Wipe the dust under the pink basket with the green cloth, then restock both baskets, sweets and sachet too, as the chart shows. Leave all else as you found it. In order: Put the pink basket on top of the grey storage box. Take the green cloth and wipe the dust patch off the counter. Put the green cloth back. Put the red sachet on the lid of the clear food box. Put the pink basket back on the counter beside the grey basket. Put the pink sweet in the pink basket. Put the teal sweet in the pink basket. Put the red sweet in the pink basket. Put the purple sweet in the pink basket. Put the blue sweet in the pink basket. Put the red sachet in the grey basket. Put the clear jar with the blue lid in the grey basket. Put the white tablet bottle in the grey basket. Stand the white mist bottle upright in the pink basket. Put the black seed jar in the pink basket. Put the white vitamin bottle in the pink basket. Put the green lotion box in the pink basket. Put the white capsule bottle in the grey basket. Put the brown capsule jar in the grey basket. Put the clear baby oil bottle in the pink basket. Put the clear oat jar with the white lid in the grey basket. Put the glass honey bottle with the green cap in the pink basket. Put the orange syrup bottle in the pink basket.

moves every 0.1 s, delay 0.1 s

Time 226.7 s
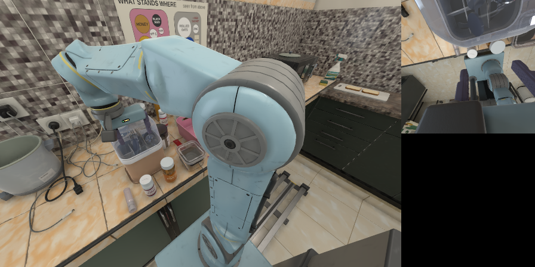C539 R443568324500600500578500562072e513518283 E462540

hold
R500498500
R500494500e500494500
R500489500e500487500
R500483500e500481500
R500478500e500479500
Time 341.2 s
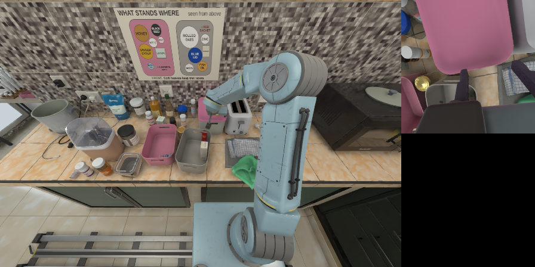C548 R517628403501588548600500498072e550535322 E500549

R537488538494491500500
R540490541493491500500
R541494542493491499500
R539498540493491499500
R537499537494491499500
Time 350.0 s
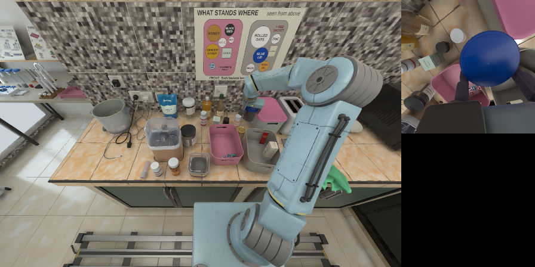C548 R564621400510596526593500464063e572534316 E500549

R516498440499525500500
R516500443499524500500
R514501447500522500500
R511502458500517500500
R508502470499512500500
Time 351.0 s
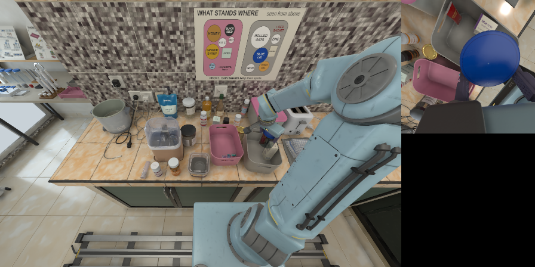C548 R574620360522596516559500419063e560520289 E500549

R500511502
R501523503
R501531503
R500534500
R499535499
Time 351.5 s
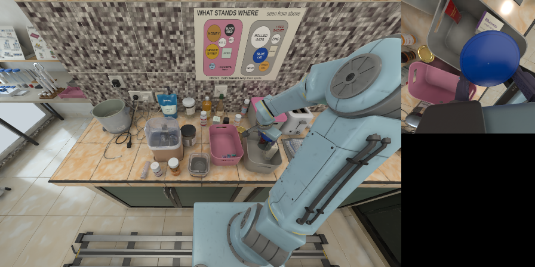C548 R575629361522596516559500419063e563522295 E500549

R499535499e507513527
R500536500
R500535500
R499530500
R500522499
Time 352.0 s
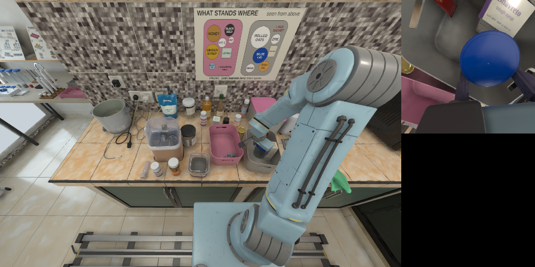C548 R575648362522596516559500419063e566530311 E500549

R500516499
R500512500
R500506500
hold
hold
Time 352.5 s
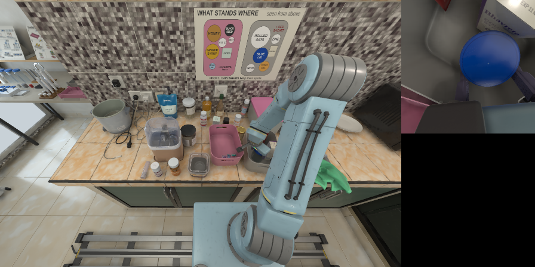C548 R575657361522596516559500419063e563534319 E500549

hold
R500501500500500500510
hold
R500500500
hold
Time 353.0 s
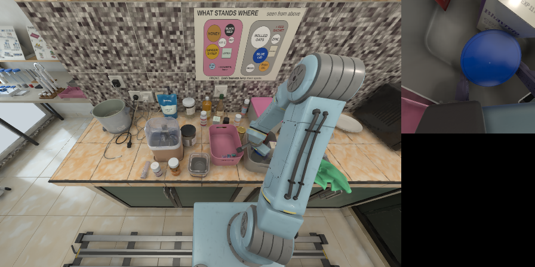C548 R575657361522596516559500419072e563534319 E500549

R499499499
R497499498
R496495498
R498488498
R499479499
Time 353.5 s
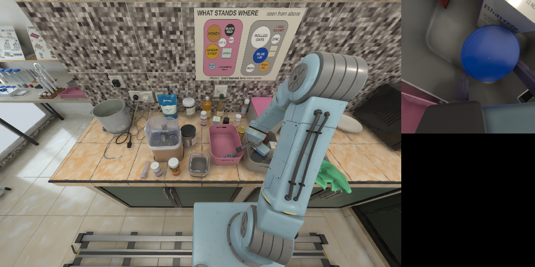C548 R573655361522596516559500419072e562533318 E500549

R498470499
R488465493499497501481
R472466483499491502500
R458472476498486502500
R449482472498483502500
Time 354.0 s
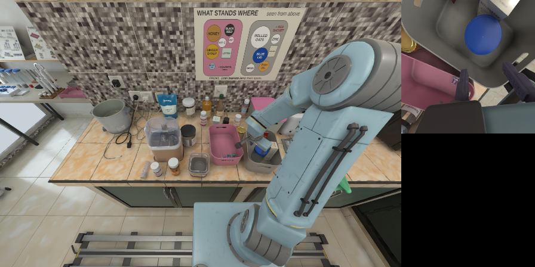C548 R565639355519597517566500425053e562525302 E500549

R446490472497482503500
R444493473497482503500
R443495475497481502500e486495485
R441496477497481502500
R441497479496481502500
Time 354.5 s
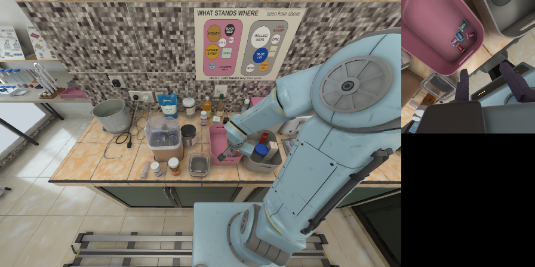C548 R535633341510598518587500451053e551519288 E500549

R440498480496481502500
R439499483496481502500
R439501486496481502500
R437502488496481502500e489510531
R437502490496481501500e485513537
